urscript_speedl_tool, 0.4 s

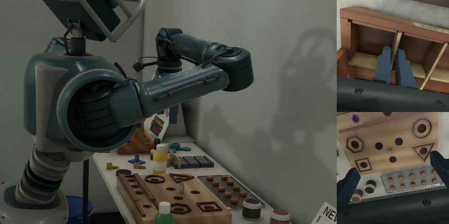R 11 316 1459, 0 100 0, -29 0 96, 110. L -127 535 1979, 0 100 0, -24 0 97, 9. Base. Camera 574, 1 21 98, 100 -5 0

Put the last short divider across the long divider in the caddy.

speedl(in_tool([0.000, 0.000, 0.000, 0.00, 0.00, 0.00]), a=5) # right
rq_move(0) # right
speedl(in_tool([-0.002, 0.001, -0.009, 0.00, 0.00, 0.00]), a=5) # left
rq_move(216) # left
set_base([0.000, 0.000, 0.000])
